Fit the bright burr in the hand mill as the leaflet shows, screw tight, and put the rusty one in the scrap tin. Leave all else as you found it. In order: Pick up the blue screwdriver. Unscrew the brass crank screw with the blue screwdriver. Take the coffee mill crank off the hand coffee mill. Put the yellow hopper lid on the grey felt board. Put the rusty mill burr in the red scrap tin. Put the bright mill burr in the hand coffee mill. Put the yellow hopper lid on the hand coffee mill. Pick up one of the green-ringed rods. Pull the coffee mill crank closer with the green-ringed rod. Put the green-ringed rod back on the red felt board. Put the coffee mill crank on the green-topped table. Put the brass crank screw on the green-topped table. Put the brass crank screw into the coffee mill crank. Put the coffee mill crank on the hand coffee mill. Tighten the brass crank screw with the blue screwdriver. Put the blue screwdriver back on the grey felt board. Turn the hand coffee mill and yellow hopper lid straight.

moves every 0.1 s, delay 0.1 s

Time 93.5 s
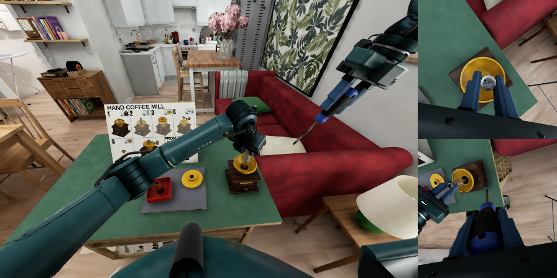C540 R581545329472596502596528505032e626530270 L537593338531589534573500432019e454570294 E494540

L500516500
L500520500
L500523500
L499522500
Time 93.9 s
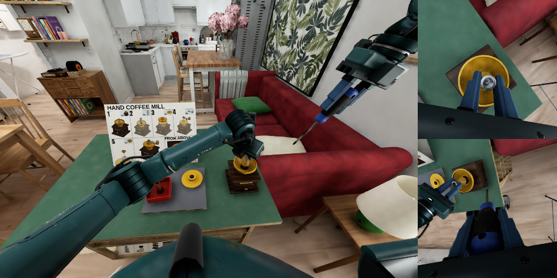C540 R581545329472596502596528505032e626530270 L537601338531589534573500432019e453574292 E494540

L499519500
L500516500
L500511500
L500506499
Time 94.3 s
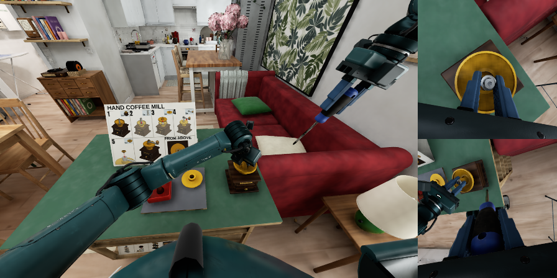C540 R581545329472596502596528505032e626530270 L536608338531589534573500432019e452577291 E494540

L500502500
hold
hold
L500500500
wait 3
L500500500500500500521
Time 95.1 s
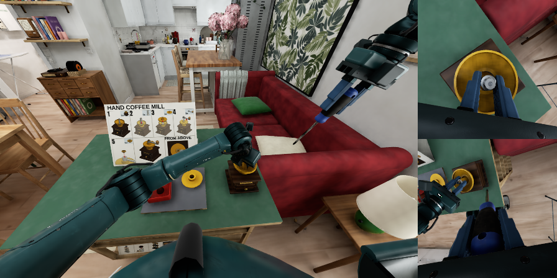C540 R581545329472596502596528505032e626530270 L536608338531589534573500432019e452577291 E494540

hold
hold
hold
hold
